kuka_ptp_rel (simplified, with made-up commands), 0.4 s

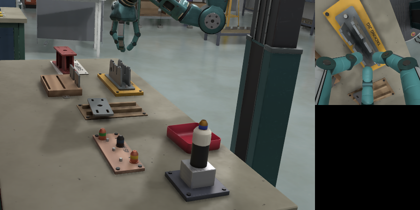R joints 8 0 122 -25 -91 -149, 388 -93 143, -5 -1 -100, -68 73 2, 20, tips 0 -18 152, 16 9 152, -16 9 152. Torso joints 825. Base. Camera 538 1389 461, -18 -93 -33, -98 16 8

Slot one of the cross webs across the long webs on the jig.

PTP_REL {A1 -0.83, A2 0.98, A3 -0.88, A4 -1.30, A5 -1.05, A6 1.93}
GRIP(22.9)
SET_thumb({thumb_x 0.0, thumb_y -3.8, thumb_z -0.6})
SET_index({index_x 2.4, index_y 1.6, index_z 0.0})
SET_middle({middle_x -3.9, middle_y 1.1, middle_z 0.0})
